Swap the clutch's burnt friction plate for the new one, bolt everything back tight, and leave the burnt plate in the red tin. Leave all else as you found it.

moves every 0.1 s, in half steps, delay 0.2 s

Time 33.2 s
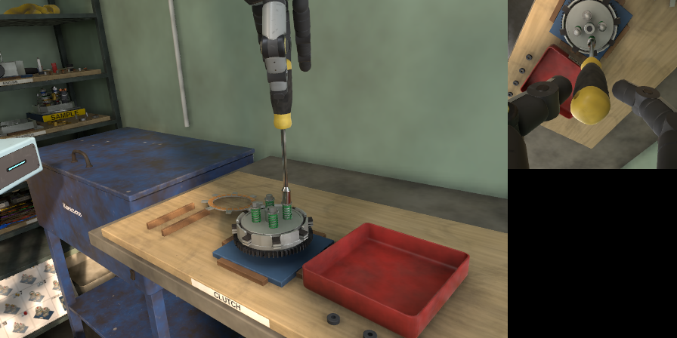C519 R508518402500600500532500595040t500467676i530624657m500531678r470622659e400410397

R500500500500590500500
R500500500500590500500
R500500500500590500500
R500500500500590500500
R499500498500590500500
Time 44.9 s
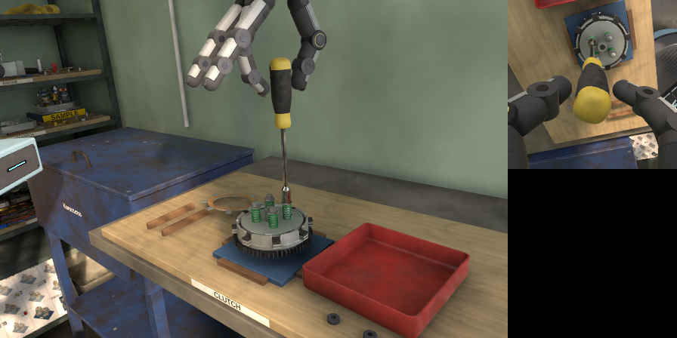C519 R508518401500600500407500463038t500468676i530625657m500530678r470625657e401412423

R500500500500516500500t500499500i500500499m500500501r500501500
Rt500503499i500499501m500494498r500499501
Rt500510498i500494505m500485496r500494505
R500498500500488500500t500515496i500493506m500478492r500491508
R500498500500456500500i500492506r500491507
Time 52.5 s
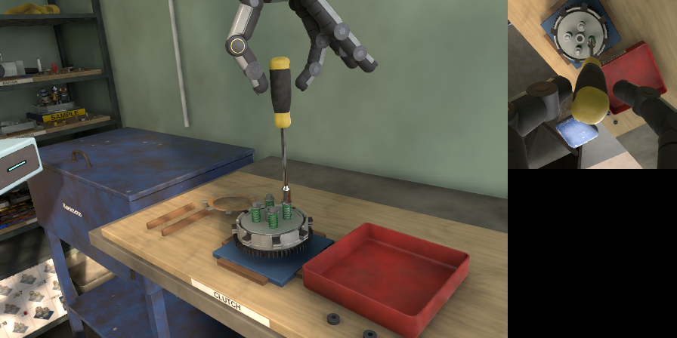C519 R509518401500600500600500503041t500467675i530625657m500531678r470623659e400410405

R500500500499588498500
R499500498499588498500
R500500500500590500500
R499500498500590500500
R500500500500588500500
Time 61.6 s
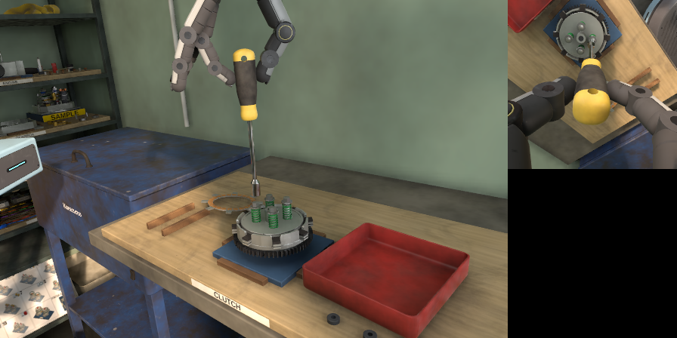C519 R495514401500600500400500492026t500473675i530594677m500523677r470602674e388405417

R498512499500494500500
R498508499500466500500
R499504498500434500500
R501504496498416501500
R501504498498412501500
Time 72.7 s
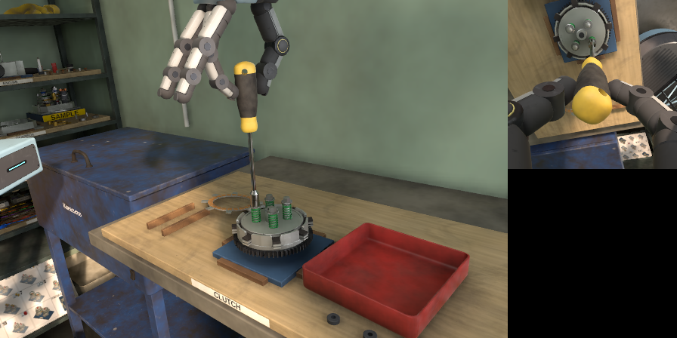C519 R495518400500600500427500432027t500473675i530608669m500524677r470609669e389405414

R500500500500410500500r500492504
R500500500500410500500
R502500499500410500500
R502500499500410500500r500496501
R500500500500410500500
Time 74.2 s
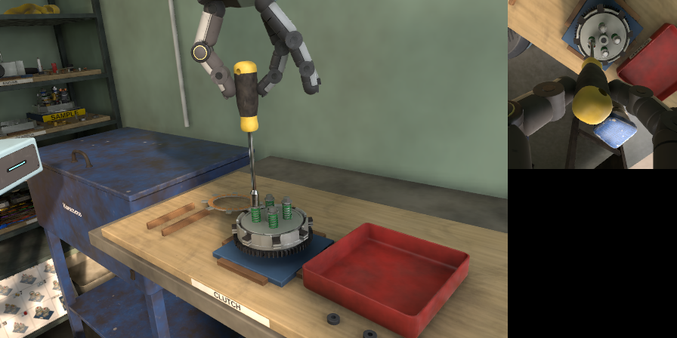C519 R495518400500600500600500506027t500473675i530599675m500524677r470594676e388405403

R500500500500410500500
R500500500500410500500
R500500500500410500500
R499500502500410500500
R498500501500410500500
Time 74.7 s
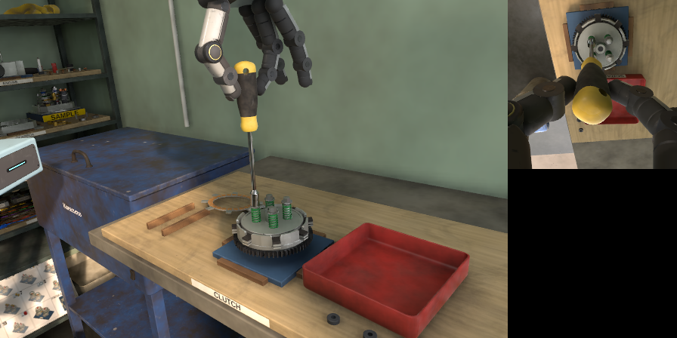C519 R495518400500600500564500577027t500473675i530599675m500524677r470594676e388405399

R498500501500410500500
R500500500500408500500
R500500500500408500500
R500500500500410500500
R498500501500410500500
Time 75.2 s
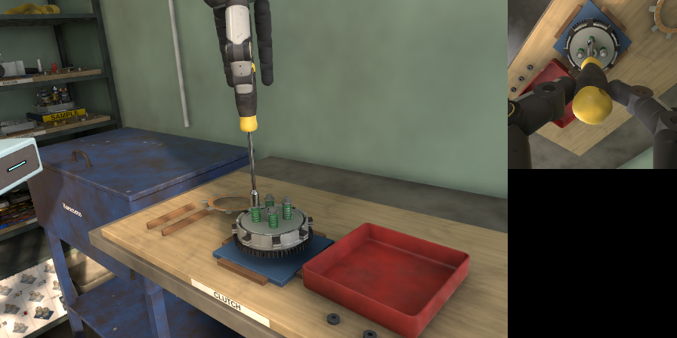C519 R495518401500600500487500599027t500473675i530599675m500524677r470594676e388405396

R498500501500410500500
R499500498500410500500
R499500498500410500500
R500500500500416500500t500511497m500484495
R500500500500446500500t500504499m500495499
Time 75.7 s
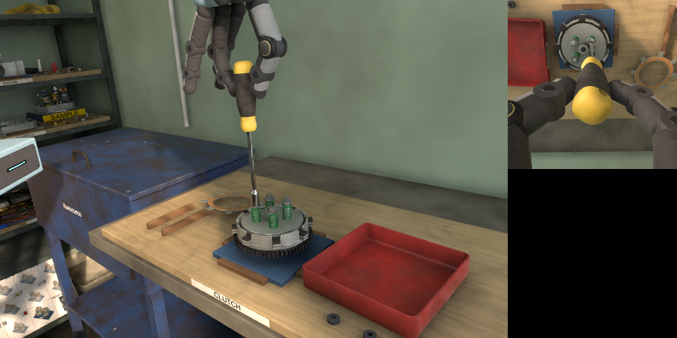C519 R495518401500600500419500558027t500473675i530599675m500524677r470594676e388406391

Rt500499500m500501500
hold
R500502500500500500500t500499500
Rt500499500m500500499
Rt500497500i500503498m500503500r500504498
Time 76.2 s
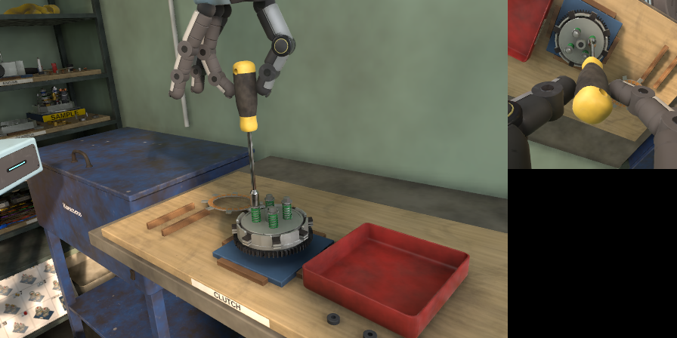C519 R495518400500600500404500529031t500472675i530599675m500526678r470594676e388406390

Rt500495500m500505500
Rt500496500
Rt500498500i500511494r500511494
Ri500516490r500518490
Ri500516488
Ri500510492r500516489
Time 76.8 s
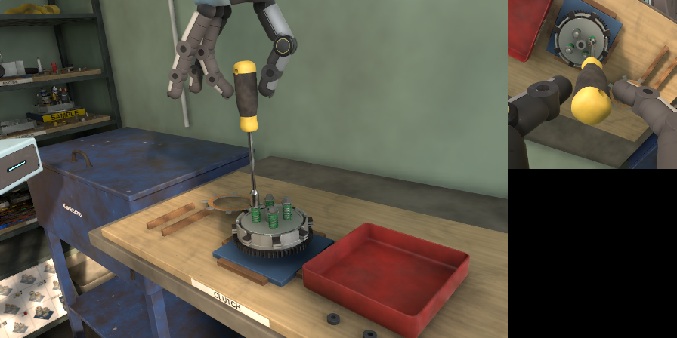C519 R495518400500600500404500530040t500467675i530608670m500531678r470602672e388406390

Ri500509492r500511492
Rr500508493
Ri500508493r500504497
Ri500503497r500502498
Ri500505496
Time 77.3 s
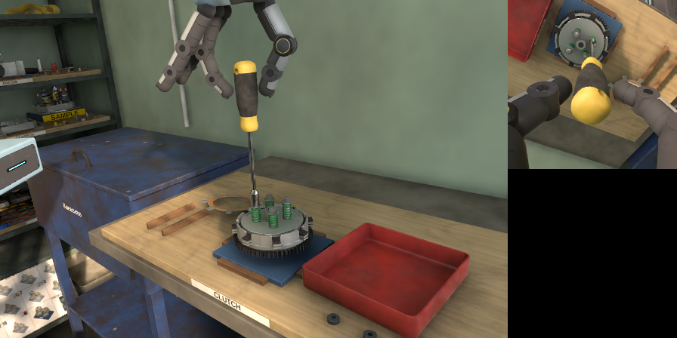C519 R495518400500600500404500530040t500467675i530619662m500531678r470623659e388406390

R500500500500506500500
R500500500500536500500r500503497
R500498500500570500500
R500498500500588500500
R500498500500590500500
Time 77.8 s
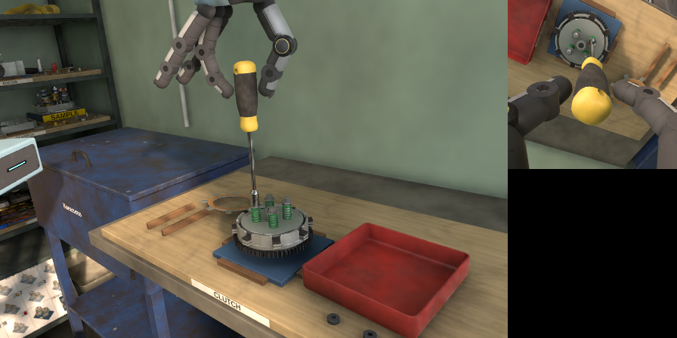C519 R495518400500600500411500545040t500467675i530624657m500531678r470622660e388406391

R500500500500590500500
R500500500500590500500
R501500502500590500500
R502498499500590500500
R502498499500590500500
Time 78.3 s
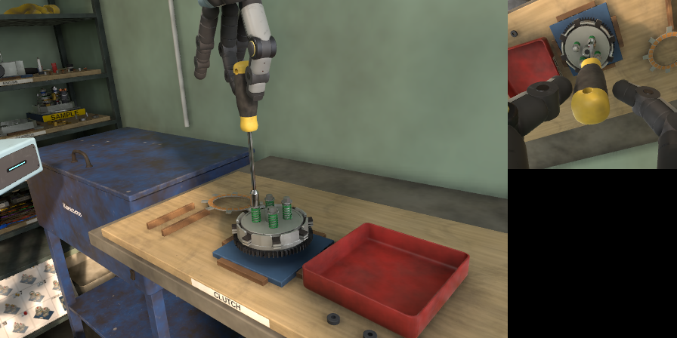C519 R495518401500600500472500596040t500467675i530624657m500531678r470623659e388405396

R500500500500590500500
R500500500500590500500
R499500498500590500500
R499500498500590500500
R500500500500590500500
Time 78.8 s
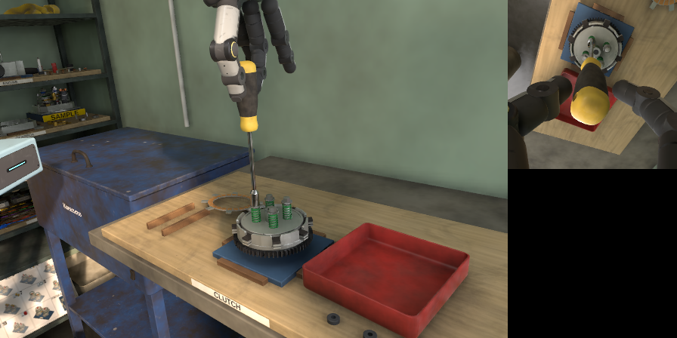C519 R495518401500600500551500586040t500467675i530624657m500531678r470623659e389405400

R500500500500590500500
R500500500500590500500
R500500500500590500500
R500500500500588500500
R499500498500588500500
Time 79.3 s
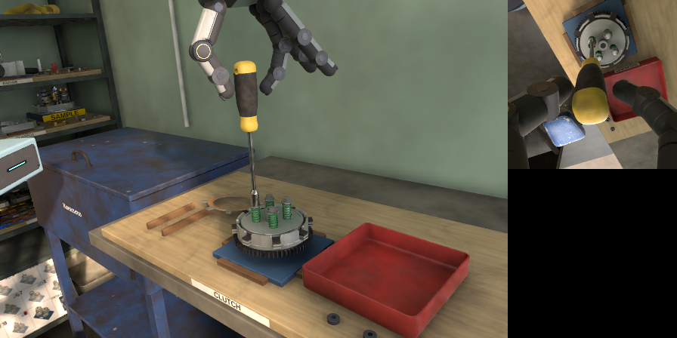C519 R495518400500600500598500521040t500467675i530624657m500531678r470623659e389405403

R499500498499588498500
R499500498499588498500
R500500500500590500500
R500500500500590500500
R500500500500590500500
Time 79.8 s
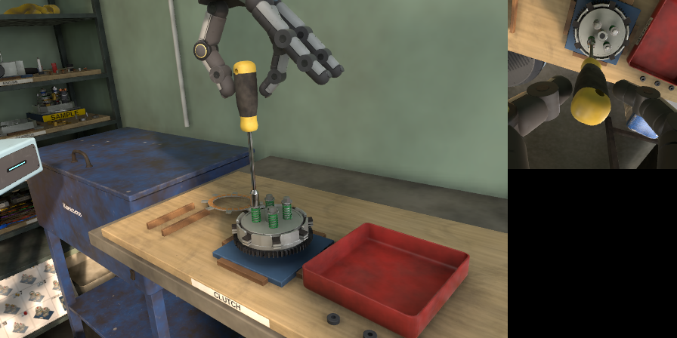C519 R495518400500600500583500445040t500467675i530624657m500531678r470623659e389405407

R498498501500588500500
R498498501500588500500
R499500498500588500500
R500500500500588500500
R500500500500588500500
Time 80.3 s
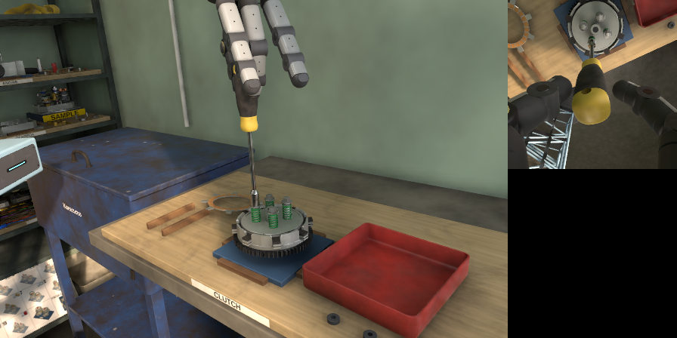C519 R495518400500600500517500401040t500467675i530624657m500531678r470623659e389405410

R500500500500590500500
R498500501500590500500
R498500501500590500500
R498500501500590500500e500500508
R500500500500590500500t500502500m500498500r500502498
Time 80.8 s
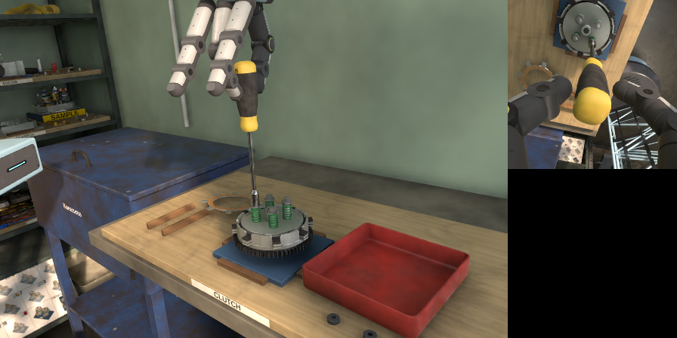C519 R495518400500600500440500420040t500467675i530624657m500531678r470623659e389405414

R500500500500590500500t500505500m500495500
R501500502500588500500t500508500m500492500
R500498500498560501500t500504500m500496500
R499498498498526501500t500504500m500496500
R500500500t500501500m500497499
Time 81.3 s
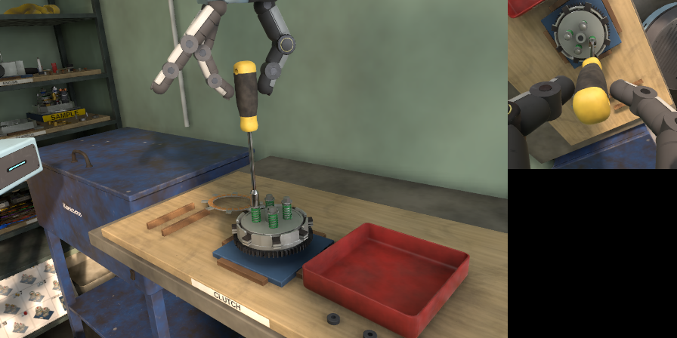C519 R495518401500600500401500487030t500472676i530624657m500526678r470622660e389405417

Rt500506498i500497503m500489496r500500499
R500500500500496500500t500512496i500493506m500481493r500496503
R499500498500470500500t500514495i500493506m500479492r500493505
R499500498500436500500i500492506m500480493r500494505
R500498500500414500500i500492506r500496503
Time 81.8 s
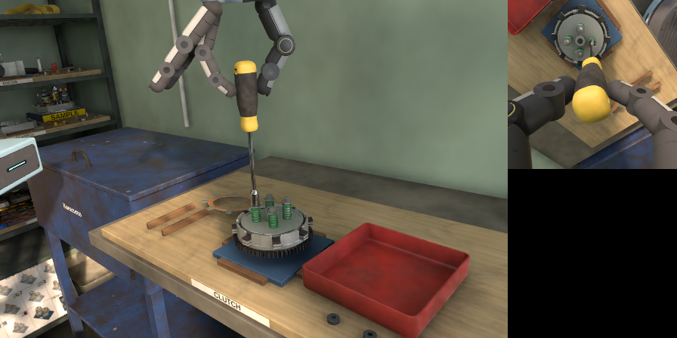C519 R495518400500600500401500489026t500474675i530620661m500523677r470616665e389405417

R500498500500410500500t500513496i500492506r500498501
R500498500500410500500i500492505
R499498498500410500500i500492505r500498501
R500500500500410500500i500494504r500495503
R501500502500410500500i500493504r500494503
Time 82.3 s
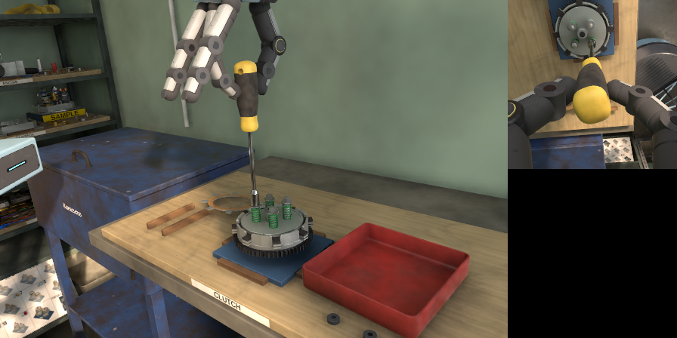C519 R495518400500600499436500423025t500474675i530608670m500523677r470608670e389405413

R500500500500408500500
R499500498501408502500i500498501r500496502
R500500500501410502500i500498501r500495503
R502500499500410500500
R500500500500410500500
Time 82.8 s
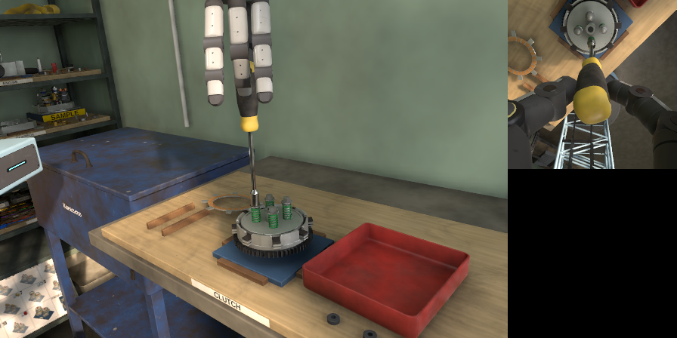C519 R495518400500600500513500401025t500475675i530601674m500523677r470602673e389405409

R500500500500410500500
R501500502500410500500
R500500500500410500500
R500500500500410500500i500498500r500500499
R500500500501410502500
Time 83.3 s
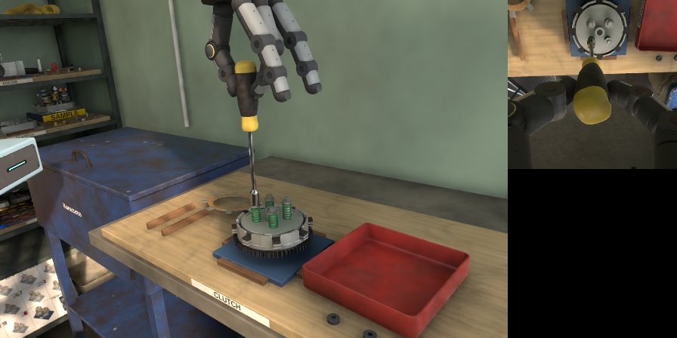C519 R495518400500600500581499441025t500475675i530600675m500523677r470598676e388405406

R500500500501410502500i500498501
R501500502500408500500i500497501r500497501
R500500500500408500500
R500500500500410500500
R500500500500410500500
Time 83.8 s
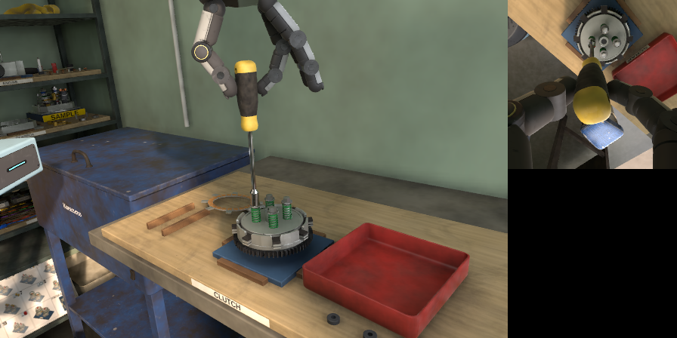C519 R495518400500600500598500519025t500475675i530596676m500523677r470596675e389405402

R498500501500410500500
R498500501500410500500
R500500500500410500500
R500500500500410500500
R500500500500410500500
